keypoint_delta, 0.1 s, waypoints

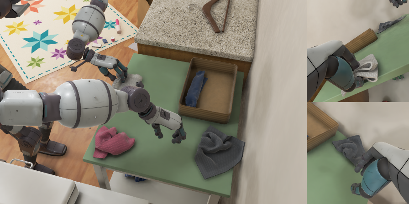R 49 959 651, 0 100 0, 99 0 -15, 34, tips 21 31 153, 30 85 154, 6 85 154. L -173 1049 1050, 46 89 -8, -87 46 15, 12, tips 22 -41 154, 30 -74 155, 6 -73 155. Camera 1079, 0 76 65, 100 1 0

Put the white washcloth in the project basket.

R501500500495500500504500499t500500500i500500500m500500500 L499502501514492498493503501t502477492i500515495m500510496
